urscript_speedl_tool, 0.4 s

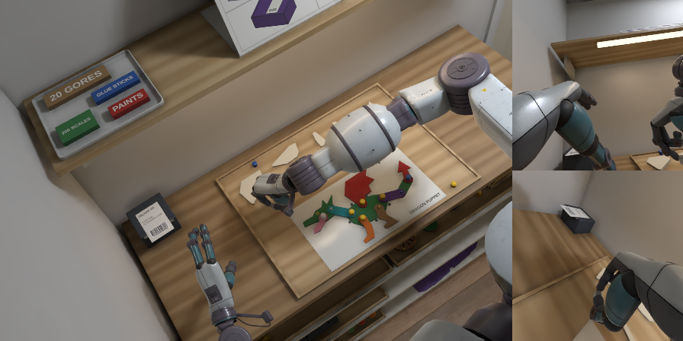R -161 1348 767, -1 100 1, -85 -1 53, 2, tips 24 41 133, 27 73 136, 9 54 86. L -298 1231 583, -9 40 91, 42 85 -33, 119, tips 22 14 152, 30 -130 154, 6 -130 154. Base. Camera 1402, -13 83 55, 99 16 0

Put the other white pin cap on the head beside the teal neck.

speedl(in_tool([-0.117, -0.199, -0.005, 0.00, 0.00, 0.27]), a=5) # right
rq_move(254) # right
set_thumb([0.000, 0.000, 0.000]) # right
set_index([0.000, 0.000, 0.000]) # right
set_middle([0.000, 0.000, 0.000]) # right
speedl(in_tool([0.000, 0.000, 0.000, 0.00, 0.00, 0.00]), a=5) # left
rq_move(0) # left
set_thumb([0.000, 0.000, 0.000]) # left
set_index([0.000, 0.000, 0.000]) # left
set_middle([0.000, 0.000, 0.000]) # left
set_base([0.000, 0.000, 0.000])
